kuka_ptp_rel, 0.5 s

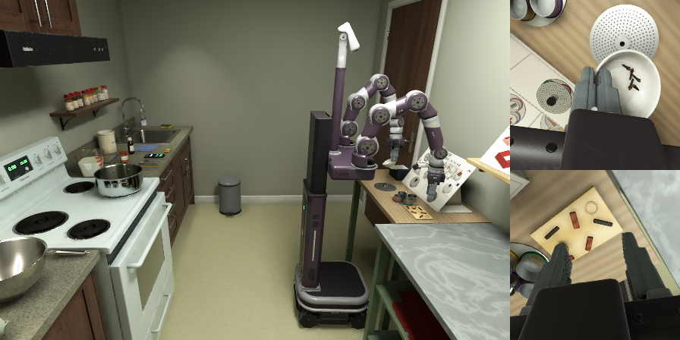R joints 14 15 37 104 0 23 9, 381 -266 133, 1 0 -100, -39 -92 0, 54. L joints -1 12 21 123 -146 -30 -1, 342 124 185, -4 -28 -96, -49 84 -22, 5. Torso joints 794. Base. Camera -459 -1726 808, -2 94 -35, 100 2 0

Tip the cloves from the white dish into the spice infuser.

L: PTP_REL {A1 -10.17, A2 -4.51, A3 5.00, A4 0.01, A5 9.35, A6 2.02, A7 -19.58}
L: GRIP(0.4)
